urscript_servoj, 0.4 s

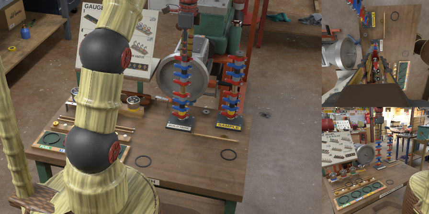R joints 0 24 18 73 0 64 81, 701 1 1107, 0 0 -100, -99 -15 0, 25. Torso joints 251. Camera -550 -412 1806, 75 31 -59, 39 -92 2
servoj([0.0005, 0.4156, 0.3175, 1.2752, 0.0002, 1.1233, 1.4163])
rq_move(207)
set_torso([0.251])

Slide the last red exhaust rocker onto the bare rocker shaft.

servoj([0.0002, 0.4152, 0.3183, 1.2763, -0.0012, 1.1231, 1.4221])
rq_move(176)
